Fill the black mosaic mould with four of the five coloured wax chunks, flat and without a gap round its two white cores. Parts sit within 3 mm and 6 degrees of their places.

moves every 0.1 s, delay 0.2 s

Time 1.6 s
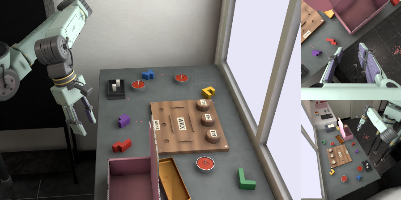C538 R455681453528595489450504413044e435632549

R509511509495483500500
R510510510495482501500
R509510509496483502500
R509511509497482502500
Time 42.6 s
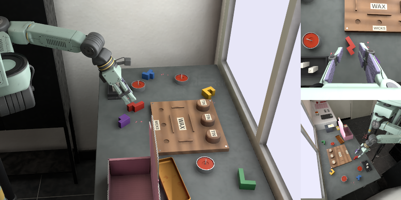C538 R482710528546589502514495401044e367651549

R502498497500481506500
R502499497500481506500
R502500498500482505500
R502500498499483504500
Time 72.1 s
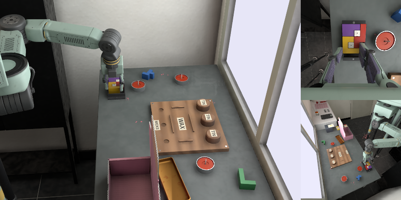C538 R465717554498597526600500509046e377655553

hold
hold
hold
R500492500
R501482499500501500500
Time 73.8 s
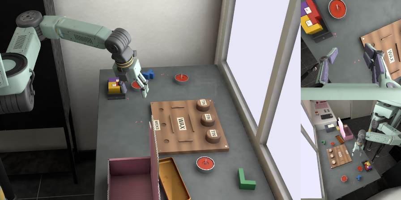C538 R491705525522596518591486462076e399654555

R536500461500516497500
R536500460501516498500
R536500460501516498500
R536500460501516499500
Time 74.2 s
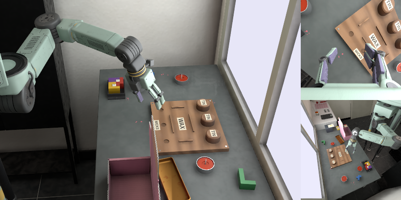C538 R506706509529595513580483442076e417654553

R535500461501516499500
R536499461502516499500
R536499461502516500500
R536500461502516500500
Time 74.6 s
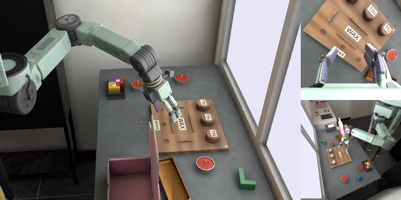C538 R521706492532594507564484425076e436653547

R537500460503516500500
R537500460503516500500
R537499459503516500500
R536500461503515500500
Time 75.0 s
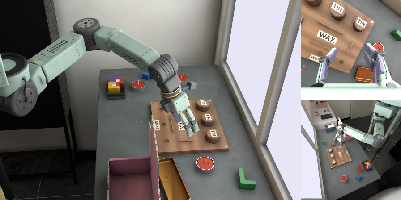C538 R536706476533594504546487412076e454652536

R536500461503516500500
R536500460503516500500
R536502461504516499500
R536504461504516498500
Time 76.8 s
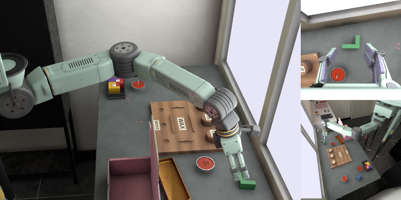C538 R570709438535594497492500400076e482655500

R508521500500500500492
R506515500
R503509500
R501504500
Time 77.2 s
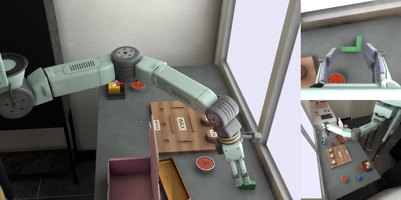C538 R573718438535594497492500400075e483659498

hold
hold
R500500500500500500488
hold
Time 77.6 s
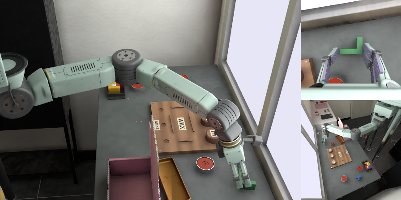C538 R574719438535594497492500400068e483660498

hold
hold
hold
hold
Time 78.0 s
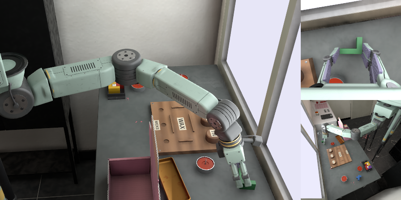C538 R574719438535594497492500400062e483660498

R500500500500500500492
hold
hold
hold
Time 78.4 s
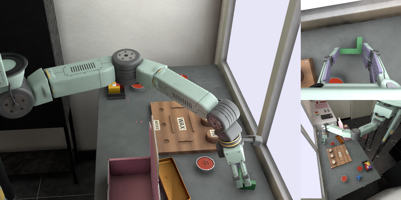C538 R574719438535594497492500400062e483660498

hold
R500491501500499500500
R498481503500498500500
R491469510500494500500
R482465518500489500500
R472473528500485500500e485485529
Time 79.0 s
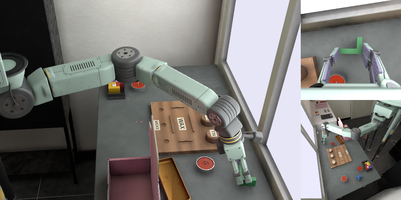C538 R572713440535594498496500400062e482656500

R465486535500483501500
R462495540500483501500
R460499542500482501500
R460501542500482501500
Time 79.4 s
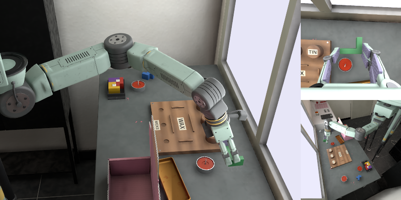C538 R559705453535593506518500402062e475651514

R459501543500481501500
R459501543500482501500
R460501542500482501500
R460501543500482501500
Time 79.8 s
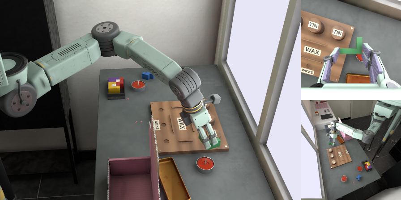C538 R543705470533593514542499409062e463648528

R460500542500482501500
R461500541500482501500
R460500543500481501500
R460501543500482501500
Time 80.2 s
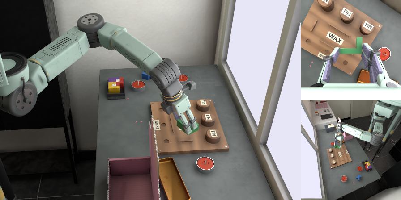C538 R527705487528593522563499423062e448646540

R459501543500482501500
R460500541500482501500
R460500542500482501500
R462500542500482501500
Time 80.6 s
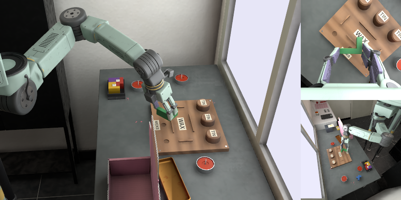C538 R510705504521594528581499441062e431645548

R461501542500482501500e454502512
R460500542500482501500e454502509
R460500542500482500500e453501506
R461500543501482500500e453501504
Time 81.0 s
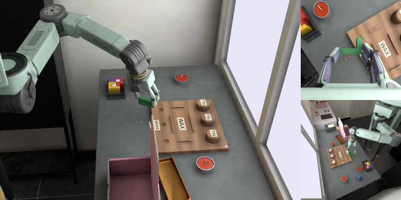C538 R494705521513594532593499463062e412645553

R462501542500483500500
R462503542500482501500
R463504540500482501500
R467506535501483501500
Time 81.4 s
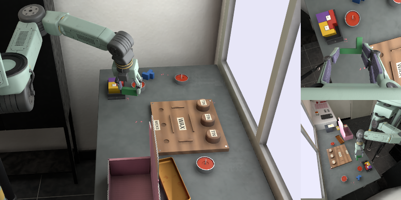C538 R479705538505594534599499487062e393646554

R475507527501486500500
R486506516500491500500
R493505508500495500500
R499503502
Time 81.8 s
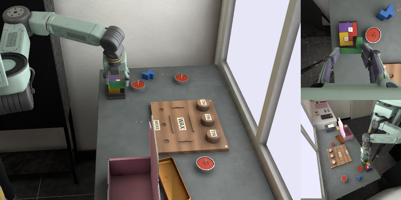C538 R468708550498594534600499507062e382647553

R500502500
hold
hold
R500500500
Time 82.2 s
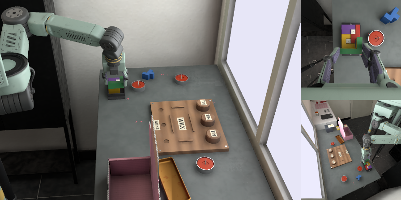C538 R467709550497594535600500509062e382648553

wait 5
R500502500
R500504500
R500505500
R500505500
R500506499
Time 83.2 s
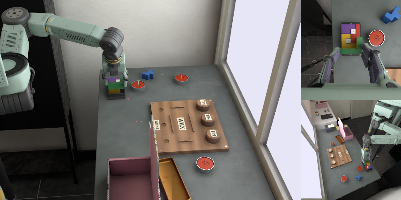C538 R467710551497594535600500509062e382648553

R500508499
R500510500
R500512500
R500512500
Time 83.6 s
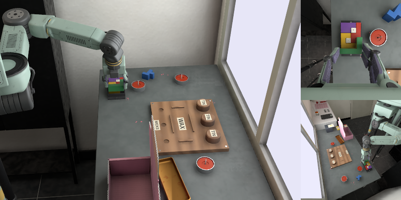C538 R467713550497594535600500509062e382650553

R500511500
R500507500
R500504500
hold
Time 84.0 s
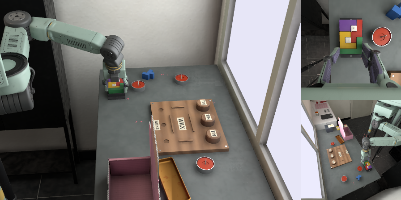C538 R467718551497594535600500509062e382652553

hold
R500501500500500500510
R500501500500500500505
hold
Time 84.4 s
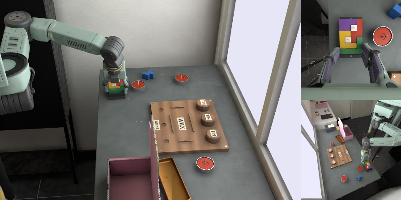C538 R467718551497594535600500509063e382652553

hold
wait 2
R500490500
R499479500
R497465502499500498500
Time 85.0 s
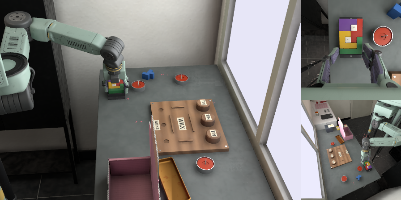C538 R467718550497594535600500509067e382652553

R494457506498501495517
R489453511496501491500
R485455515495502488500
R484466516495502488500e457513487
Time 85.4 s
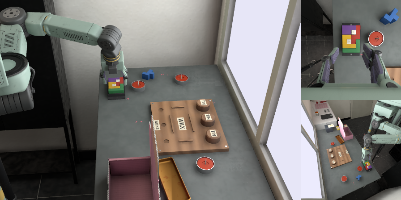C538 R466703552502594533600495508070e374646550

R486480514496502489500e465518488
R492492509497501492500
R496498504
R499500501
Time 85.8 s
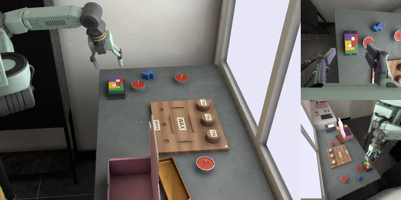C538 R460691558518595527598479506084e359651546

R500501500500500500500
hold
hold
hold
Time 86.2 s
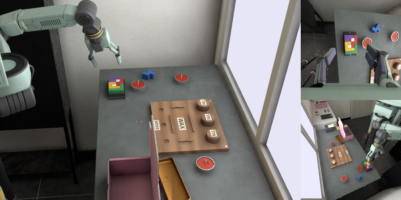C538 R459691558520594526597478506084e359652545

hold
hold
hold
hold
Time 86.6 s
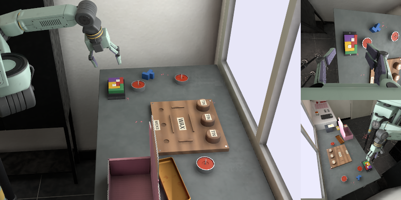C538 R459691558520594526597478506084e359652545

hold
hold
hold
hold
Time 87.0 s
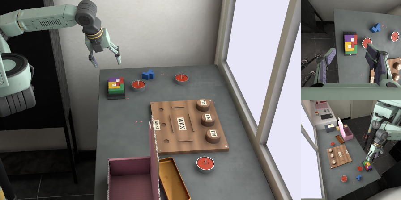C538 R459691558520594526597478506084e359652545

done
